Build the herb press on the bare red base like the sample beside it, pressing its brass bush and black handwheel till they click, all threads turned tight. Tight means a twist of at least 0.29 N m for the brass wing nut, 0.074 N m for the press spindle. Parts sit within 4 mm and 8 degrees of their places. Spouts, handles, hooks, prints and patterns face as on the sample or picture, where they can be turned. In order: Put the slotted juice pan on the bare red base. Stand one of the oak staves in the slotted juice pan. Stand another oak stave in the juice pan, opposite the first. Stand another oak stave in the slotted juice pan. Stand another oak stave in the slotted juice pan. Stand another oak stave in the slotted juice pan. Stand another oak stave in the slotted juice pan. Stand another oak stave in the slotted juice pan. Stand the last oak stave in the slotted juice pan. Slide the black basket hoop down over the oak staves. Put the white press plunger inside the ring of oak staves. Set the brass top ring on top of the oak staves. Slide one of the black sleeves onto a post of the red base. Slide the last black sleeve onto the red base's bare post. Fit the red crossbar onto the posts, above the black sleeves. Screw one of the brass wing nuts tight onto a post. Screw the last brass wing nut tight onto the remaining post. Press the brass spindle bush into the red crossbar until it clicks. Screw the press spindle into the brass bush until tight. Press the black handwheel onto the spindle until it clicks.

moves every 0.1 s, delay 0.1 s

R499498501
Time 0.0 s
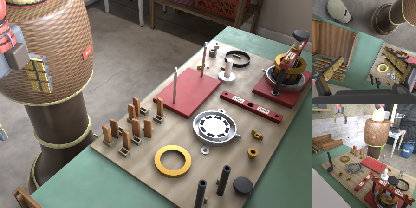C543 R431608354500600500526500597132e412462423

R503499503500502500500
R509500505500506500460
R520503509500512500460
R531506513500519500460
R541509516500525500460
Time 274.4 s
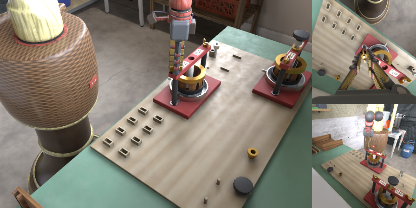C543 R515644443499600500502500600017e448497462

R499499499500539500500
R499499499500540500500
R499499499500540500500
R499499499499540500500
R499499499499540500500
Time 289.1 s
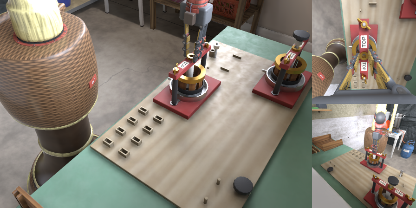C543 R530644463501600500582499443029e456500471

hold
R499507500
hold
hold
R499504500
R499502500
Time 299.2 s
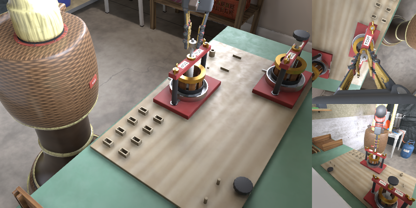C543 R530633463498600501403498526023e451496471

R498504499
R499502500
hold
R498498499
hold
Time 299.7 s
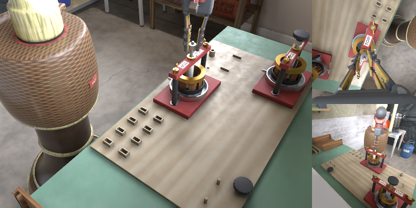C543 R530635463498600501403498526023e452497471

hold
hold
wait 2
R499498499500522501508
R498498499499544501500
R498498499499554501500
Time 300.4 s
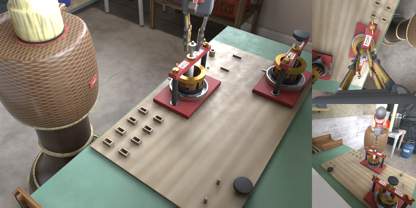C543 R530635463498600501407498536023e452497471

R498498499499555501500
R498498499499555501500
R498498499499554501500
R498498499499554501500
R498498499498555501500
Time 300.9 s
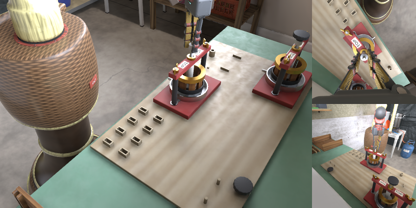C543 R530635463499600502479498598024e452496471

R498498499498555501500
R498498499498555501500
R498498499499555501500
R498498499499554501500
R498498499498554501500
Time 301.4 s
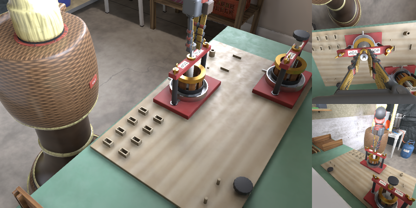C543 R530635463499600502571499570024e452496471

R498498499498555502500
R498498499499555502500
R498498499499554501500
R498498500499554501500
R498498500499555502500
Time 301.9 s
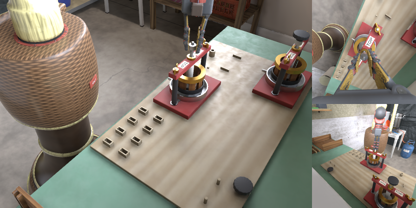C543 R529636463499600501598501479024e452496471

R498498499499555502500
R499498499499555502500
R499498499499554501500
R499498499499551501510
R499498499499533501507
